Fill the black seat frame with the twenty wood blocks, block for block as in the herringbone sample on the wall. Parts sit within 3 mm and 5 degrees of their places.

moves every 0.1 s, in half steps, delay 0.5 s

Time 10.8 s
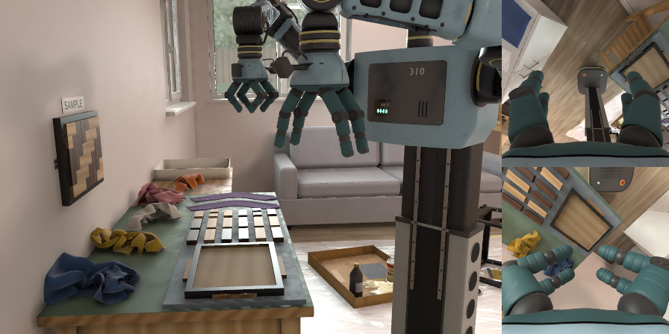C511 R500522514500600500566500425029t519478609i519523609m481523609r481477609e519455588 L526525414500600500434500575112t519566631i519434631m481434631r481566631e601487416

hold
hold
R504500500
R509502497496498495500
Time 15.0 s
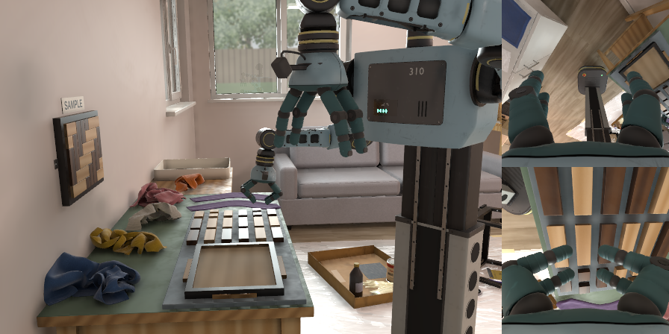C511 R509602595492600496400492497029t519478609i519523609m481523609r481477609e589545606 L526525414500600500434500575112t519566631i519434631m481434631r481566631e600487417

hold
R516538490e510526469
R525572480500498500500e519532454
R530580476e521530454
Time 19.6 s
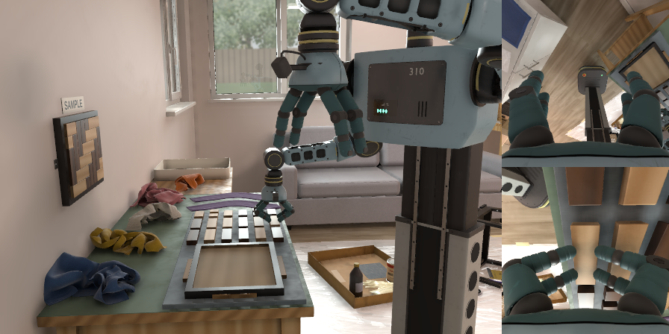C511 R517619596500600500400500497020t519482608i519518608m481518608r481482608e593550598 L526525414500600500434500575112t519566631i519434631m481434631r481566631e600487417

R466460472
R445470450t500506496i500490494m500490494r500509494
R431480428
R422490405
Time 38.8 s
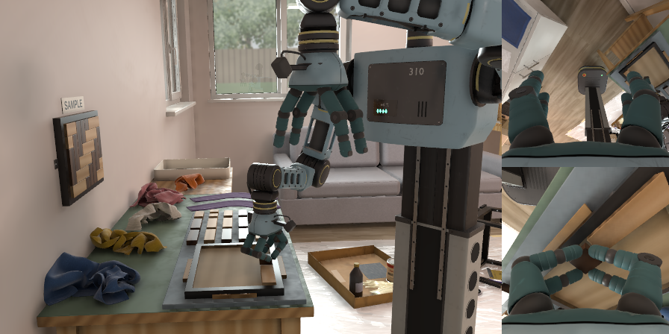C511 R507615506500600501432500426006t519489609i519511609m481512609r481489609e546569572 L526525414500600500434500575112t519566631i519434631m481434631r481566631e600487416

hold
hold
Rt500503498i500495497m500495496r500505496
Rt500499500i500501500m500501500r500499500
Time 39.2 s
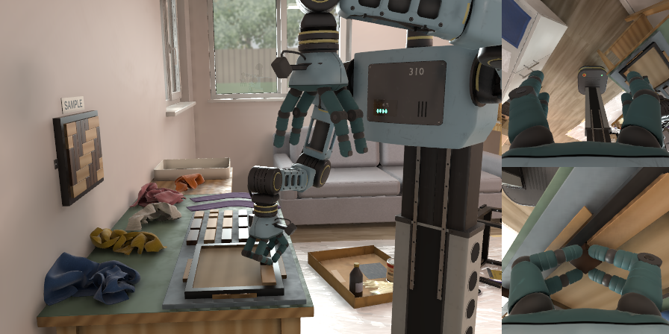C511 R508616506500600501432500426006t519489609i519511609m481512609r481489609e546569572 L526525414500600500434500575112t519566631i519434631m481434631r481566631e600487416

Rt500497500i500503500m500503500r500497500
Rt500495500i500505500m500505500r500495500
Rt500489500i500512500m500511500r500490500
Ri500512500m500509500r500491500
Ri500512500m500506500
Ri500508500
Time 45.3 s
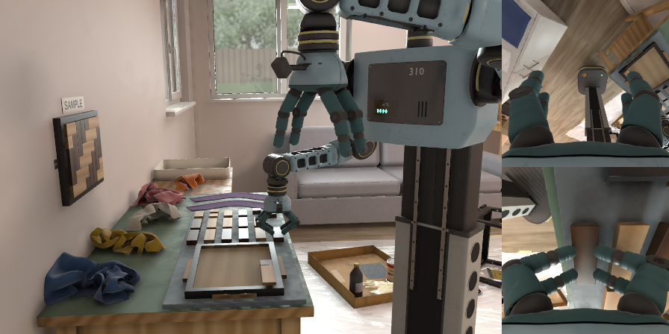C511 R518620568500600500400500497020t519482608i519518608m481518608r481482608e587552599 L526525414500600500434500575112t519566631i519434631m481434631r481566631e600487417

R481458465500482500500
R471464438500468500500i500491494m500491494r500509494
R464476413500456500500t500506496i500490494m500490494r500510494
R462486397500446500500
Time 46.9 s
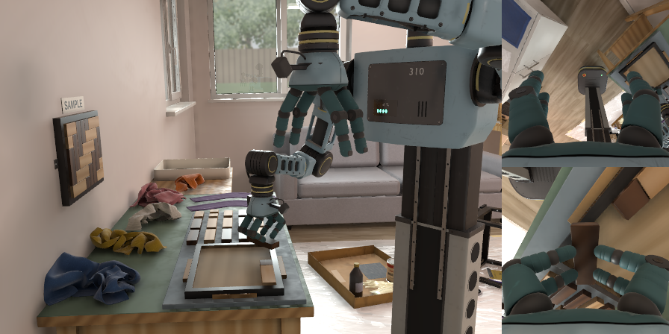C511 R506610526500600501430501428020t519482608i519518608m481518608r481482608e550564589 L526525414500600500434500575112t519566631i519434631m481434631r481566631e600487416

R467498387497440499500
R469502394497444499500
R474508407498450501500
R482512428496462501500
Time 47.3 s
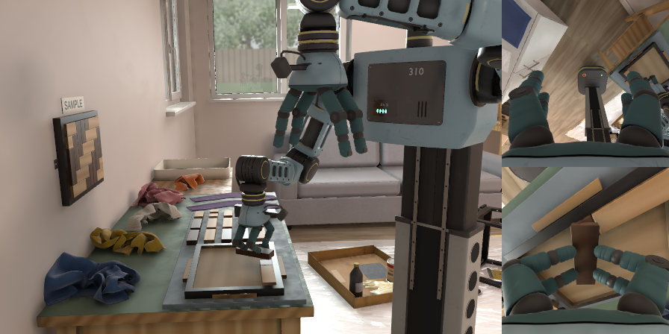C511 R500610508500600502458502409020t519482608i519518608m481518608r481482608e537566575 L525525414500600500434500575112t519566631i519434631m481434631r481566631e600487416

R489510453496474501500
R497508474
hold
hold
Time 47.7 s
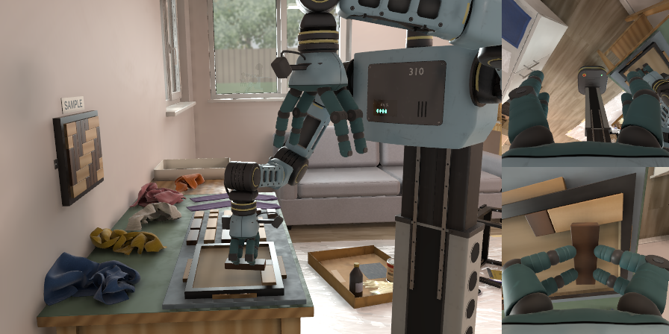C511 R494610490501600502489502401020t519482608i519518608m481518608r481482608e527563560 L525525414500600500434500575112t519566631i519434631m481434631r481566631e600487416

hold
hold
hold
hold
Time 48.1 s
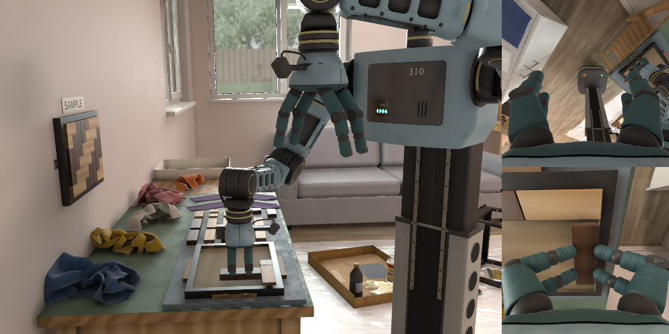C511 R492612482500600501503501400020t519482608i519518608m481518608r481482608e524561551 L526525414500600500434500575112t519566631i519434631m481434631r481566631e601487416

hold
R501498502
hold
R499502503498502501500
R499506503
R501512502
R502514499
R504514499
R504514499
R506512498
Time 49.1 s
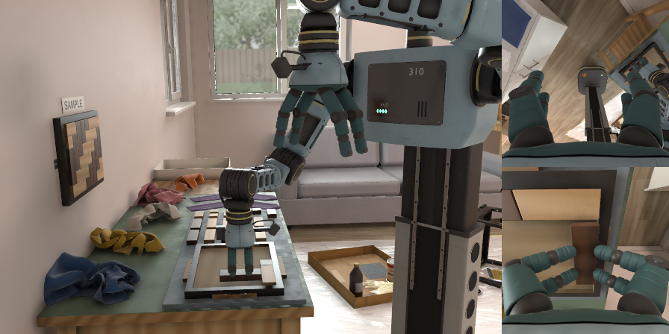C511 R492612482500600500503500400020t519482608i519518608m481518608r481482608e524561551 L526525414500600500434500575112t519566631i519434631m481434631r481566631e601487416

R504512499
R504510500
hold
hold
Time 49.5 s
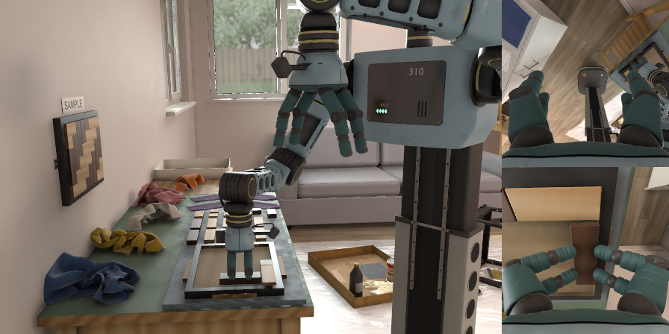C511 R492615482500600500502500400020t519482608i519518608m481518608r481482608e525561551 L526525414500600500434500575112t519566631i519434631m481434631r481566631e601487416

hold
hold
Rt500505497i500492495m500492495r500508495
Rt500501500i500498499m500498499r500502499
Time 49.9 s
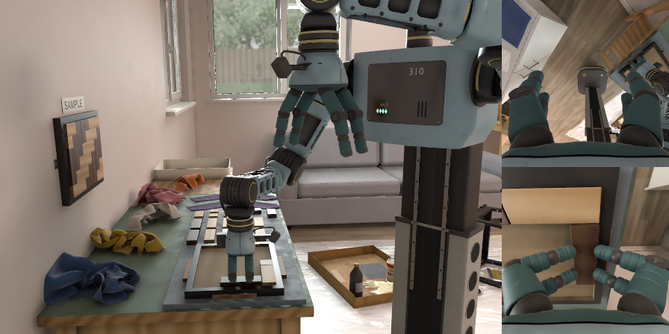C511 R492617481500600500502500400020t519482608i519518608m481518608r481482608e525562551 L526525414500600500434500575112t519566631i519434631m481434631r481566631e601487416

Rt500499500i500501500m500501500r500499500
Rt500496500i500504500m500504500r500496500
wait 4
R501494502t500500501m500501501
R502484506500502500500r500499501
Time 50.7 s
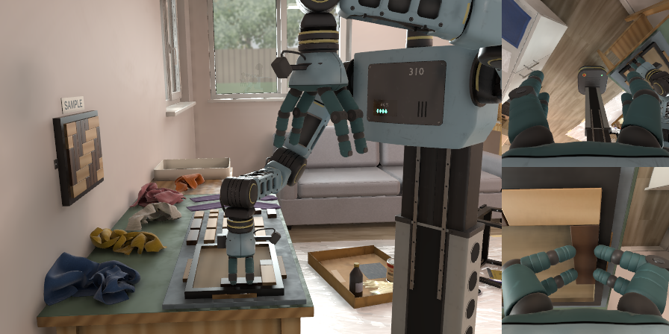C511 R493617481500600500502500400022t519481608i519519608m481519608r481481608e525562551 L526525414500600500434500575112t519566631i519434631m481434631r481566631e601487416

R504472516500508500500
R507466542500522500500
R512468574500538500500
R519480615500558500500
R521490644502572499500
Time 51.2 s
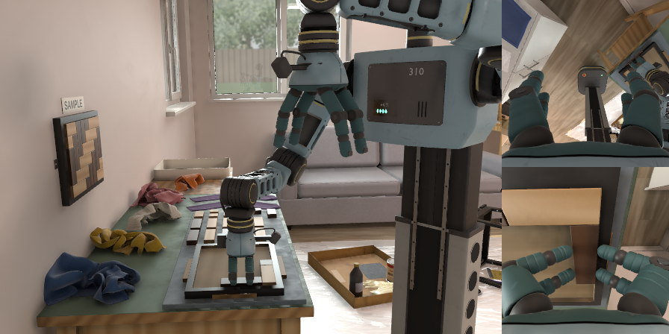C511 R492616481500600500502500400028t519478609i519522609m481522609r481478609e525562551 L526525414500600500434500575112t519566631i519434631m481434631r481566631e601487416

R523496662502582499500
R524498670502586499500e581508621
R524500670502588499500
R522500669502590499500
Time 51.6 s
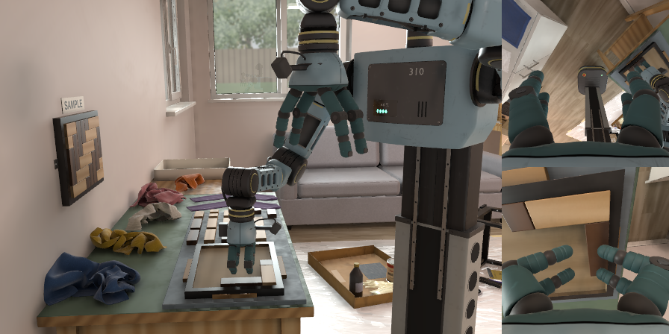C511 R494612491500600499485499401028t519478609i519522609m481523609r481477609e528563560 L526525414500600500434500575112t519566631i519434631m481434631r481566631e601487416

R515500667504590499500
R510500667504588499500
R514502672504588499500
R522504669504586500500
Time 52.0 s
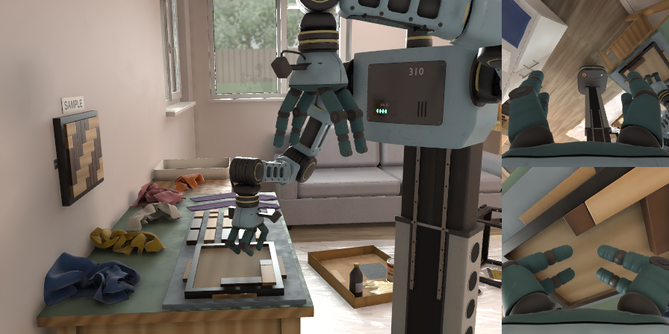C511 R497611517500600499443499418028t519478609i519522609m481523609r481477609e540565581 L526525414500600500434500575112t519566631i519434631m481434631r481566631e600487416

R529510653504578500500
R534514628504564500500
R529514590503544501500
R522512554503528501500
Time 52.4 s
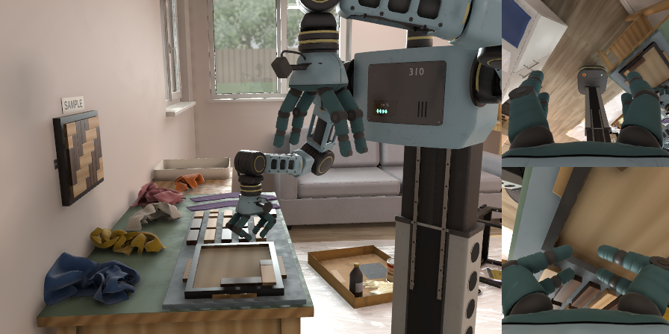C511 R499611543501600498411500455028t519478609i519522609m481523609r481477609e556562594 L526525414500600500434500575112t519566631i519434631m481434631r481566631e600487417

R512506527
hold
hold
hold
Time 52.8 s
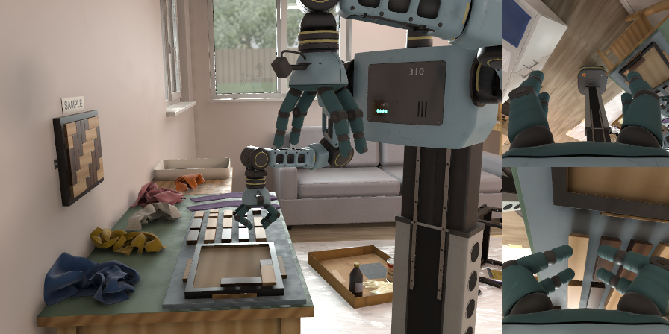C511 R503613563500600499401500488028t519478609i519522609m481523609r481477609e569559599 L526525414500600500434500575112t519566631i519434631m481434631r481566631e600487417

hold
hold
hold
R504510499
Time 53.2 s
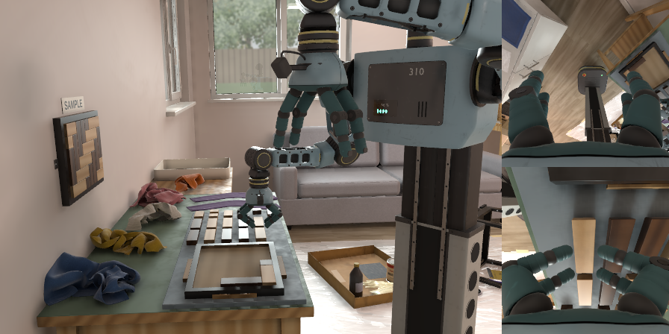C511 R505614568500600500400500497028t519478609i519522609m481523609r481477609e575557599 L526525414500600500434500575112t519566631i519434631m481434631r481566631e600487417

R505520496
R505530496
R506532498
R504526499500500500500
R504518500
hold
R501504502
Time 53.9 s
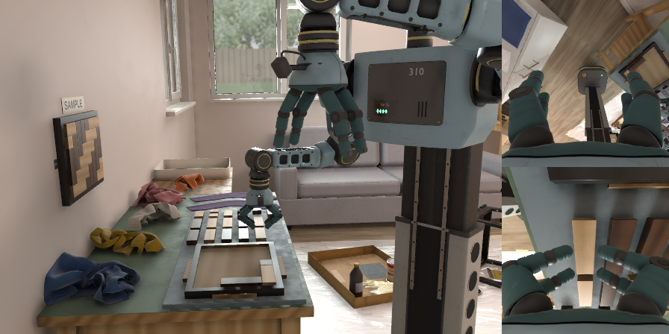C511 R505615567500600500400500497028t519478609i519522609m481523609r481477609e575558599 L526525414500600500434500575112t519566631i519434631m481434631r481566631e600487417

hold
hold
hold
Rt500505500i500496501m500495500r500505500
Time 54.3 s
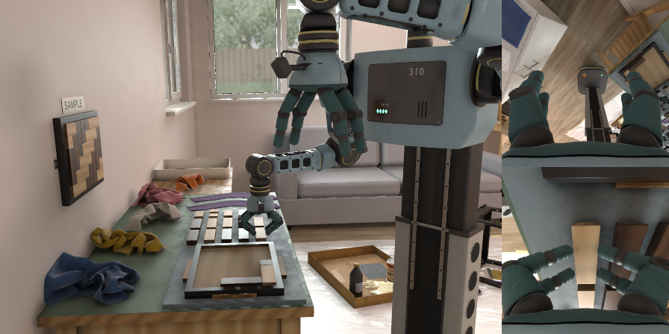C511 R505620567500600500400500497028t519478609i519522609m481523609r481477609e575558598 L526525414500600500434500575112t519566631i519434631m481434631r481566631e600487417

hold
Rt500501500i500498501m500497500r500505500
Rt500501498i500498498m500497498r500502498
Rt500502498i500495497m500496497r500504497
R502500499t500503498r500503497
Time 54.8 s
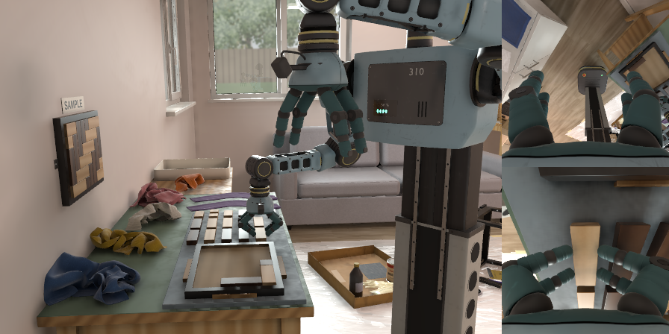C511 R505620567500600500400500497028t519478609i519522609m481523609r481477609e575558598 L526525414500600500434500575112t519566631i519434631m481434631r481566631e600487417

hold
R503498501i500498499r500502499
R503498501t500501500
Ri500498499
R502496499t500503499i500496498m500496499r500503499
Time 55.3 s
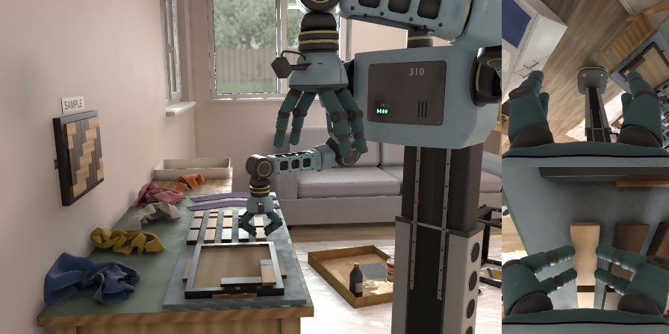C511 R505620567500600500400500497021t519481608i519519608m481519608r481481608e575558598 L526525414500600500434500575112t519566631i519434631m481434631r481566631e600487417

R502494499i500495498r500504499
R502490499i500494497m500495498r500505498
R503484501t500504498m500494497r500506497
R502476499i500493496
R501466497t500505497m500493496r500507496
R499460492i500492495r500508496
R488456474t500506497i500491494m500492495r500508495
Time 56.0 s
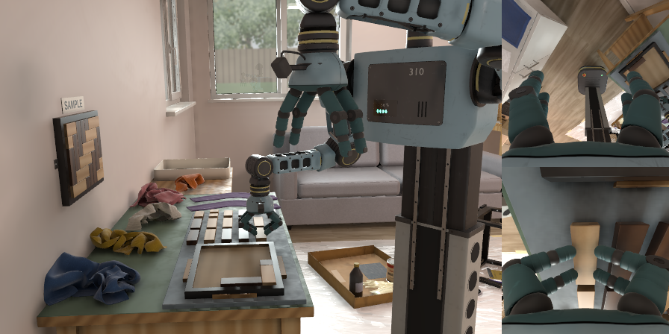C511 R505620567500600500400500497020t519482608i519518608m481518608r481482608e575558598 L526525414500600500434500575112t519566631i519434631m481434631r481566631e600487417

R480460452
R471470421t500507496i500490493m500490494r500510494
R469482398
R472490383
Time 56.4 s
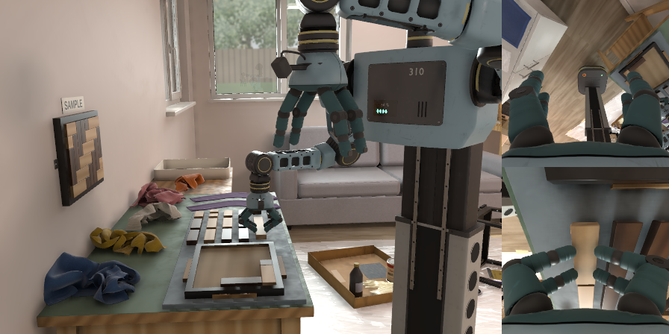C511 R505616567500600500400500497020t519482608i519518608m481518608r481482608e575558599 L526525414500600500434500575112t519566631i519434631m481434631r481566631e600487417

R478494376
R486496375
R495496376
R503496380
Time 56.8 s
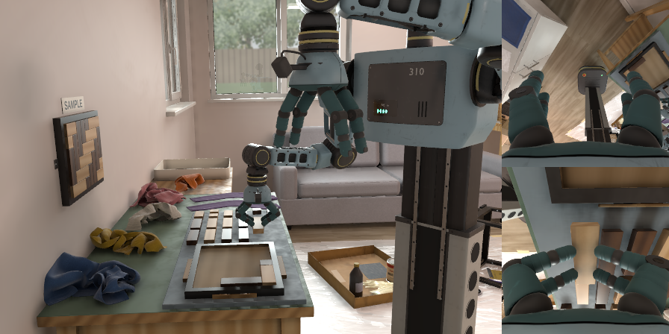C511 R502610559500600500400500497020t519482608i519518608m481518608r481482608e567562595 L526525414500600500434500575112t519566631i519434631m481434631r481566631e600487417

R508496382
R512498389
R514498393
R513498395
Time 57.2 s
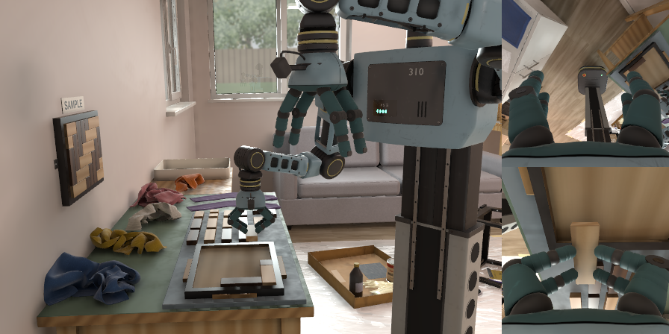C511 R498609541500600501400500497020t519482608i519518608m481518608r481482608e558566587 L525525414500600500434500575112t519566631i519434631m481434631r481566631e600487417

R509498397
R504504407
R503512420
R500512442
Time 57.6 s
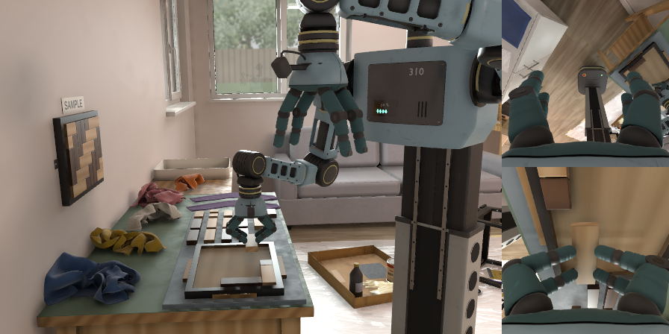C511 R499609522500600501400500497020t519482608i519518608m481518608r481482608e552570575 L526525414500600500434500575112t519566631i519434631m481434631r481566631e600487417

R500510466
hold
R502502495
hold
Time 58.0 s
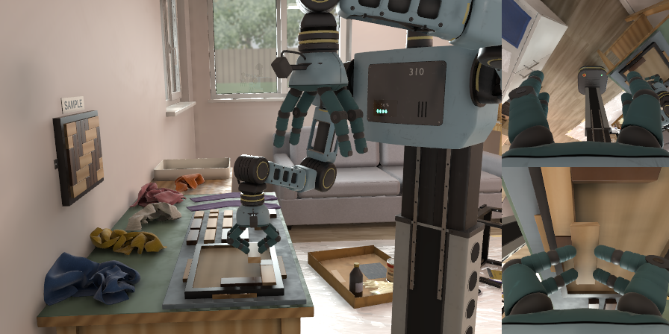C511 R500610504500600501400500497020t519482608i519518608m481518608r481482608e547571560 L526525414500600500434500575112t519566631i519434631m481434631r481566631e600487416

hold
hold
hold
hold
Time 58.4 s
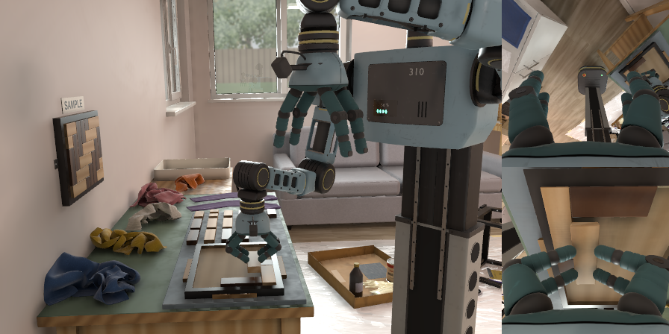C511 R500612498500600501400500497020t519482608i519518608m481518608r481482608e547570557 L526525414500600500434500575112t519566631i519434631m481434631r481566631e600487416

R501500502
R499504503i500489492
R499506503
R499510503
R501512502
R503514501
R502514499
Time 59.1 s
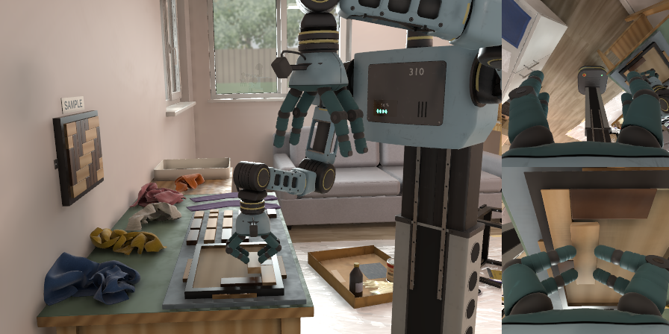C511 R500612498500600500400500497020t519482608i519518608m481518608r481482608e547570557 L526525414500600500434500575112t519566631i519434631m481434631r481566631e600487416

R504514499
R506512498
R506510498
hold
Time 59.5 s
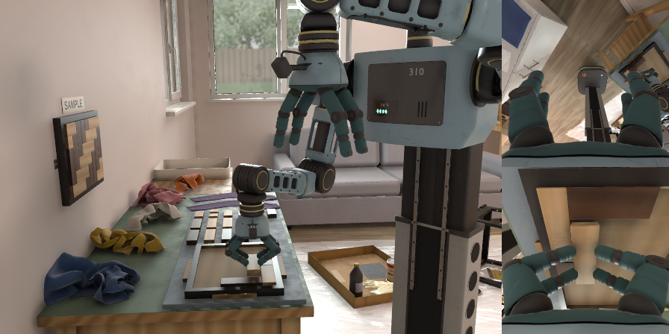C511 R499613498500600500400500497020t519482608i519518608m481518608r481482608e547570557 L526525414500600500434500575112t519566631i519434631m481434631r481566631e600487416

hold
hold
Rm500491495
Rt500503499i500495497m500495498r500505498
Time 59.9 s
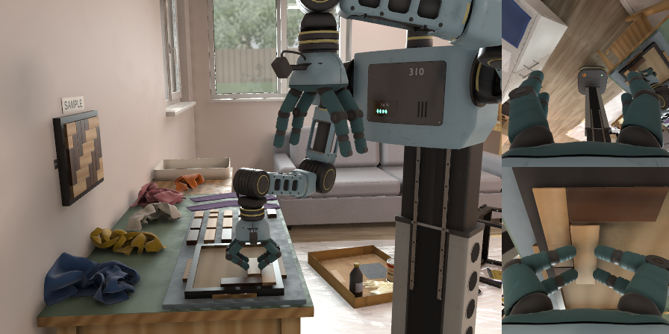C511 R500616498500600500400500497020t519482608i519518608m481518608r481482608e547570557 L526525414500600500434500575112t519566631i519434631m481434631r481566631e600487416

Rt500499500i500501500m500501500r500499500
Rt500497500i500503500m500503500r500497500
Rt500496500i500504500m500504500r500496500
hold
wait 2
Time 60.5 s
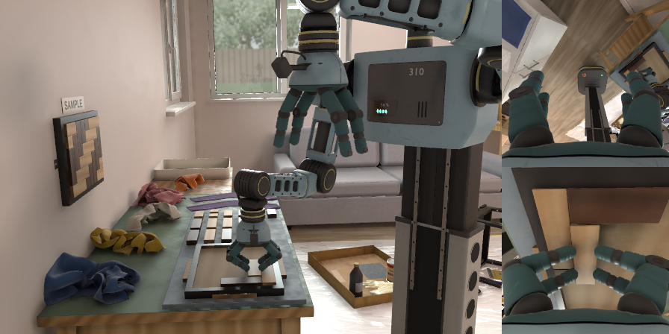C511 R500616497500600500400500497020t519482609i519518608m481518609r481482609e547571557 L526525414500600500434500575112t519566631i519434631m481434631r481566631e600487416

Ri500501500
R501490504
R503478508
R500468523
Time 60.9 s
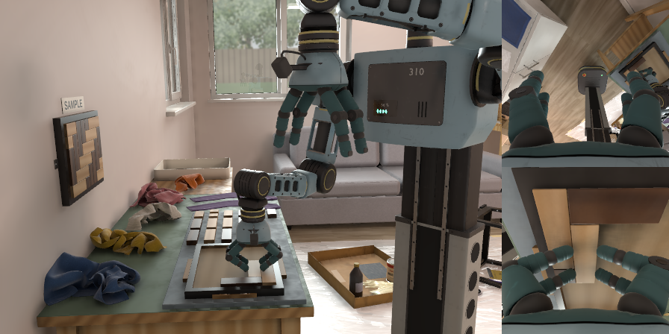C511 R500616497500600500400500497028t519478609i519522608m481522609r481478609e547571557 L526525414500600500434500575112t519566631i519434631m481434631r481566631e600487416

R498466541
R485474563
R467484578499500498500
R449494593
R439498606
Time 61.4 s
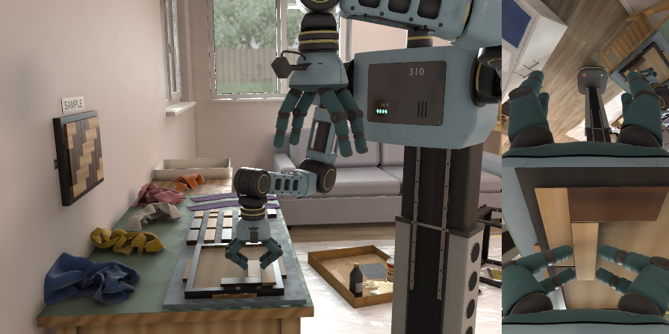C511 R500614498500600500400500497029t519478609i519523608m481522609r481478609e547571558 L526525414500600500434500575112t519566631i519434631m481434631r481566631e600487416

R435500624
R437498641
R442498662
R452498682
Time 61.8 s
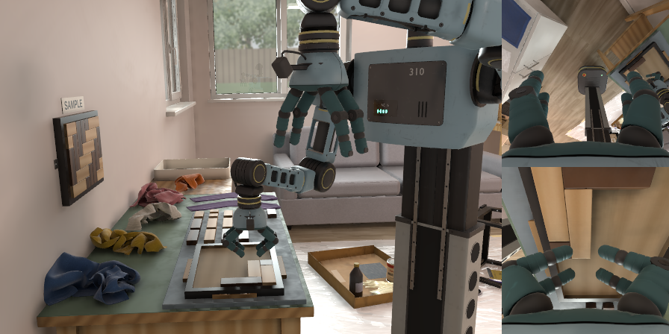C511 R496611509500600499400500497029t519478609i519523608m481522609r481478609e547570565 L526525414500600500434500575112t519566631i519434631m481434631r481566631e600487416

R469500699
R487500714
R511498720
R533498722503498501500
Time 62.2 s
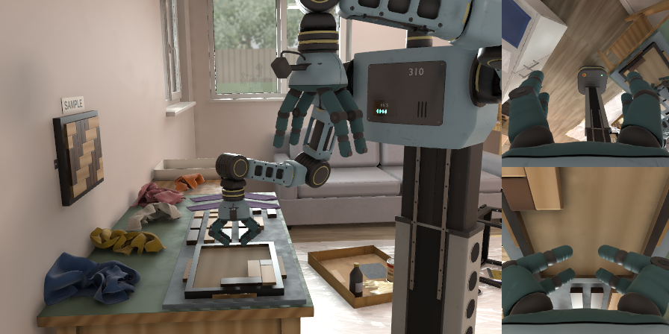C511 R485611531501600499400501497029t519478609i519523608m481522609r481478609e546568576 L525525414500600500434500575112t519566631i519434631m481434631r481566631e600487416

R557498713
R578498701
R595498682
R606498661
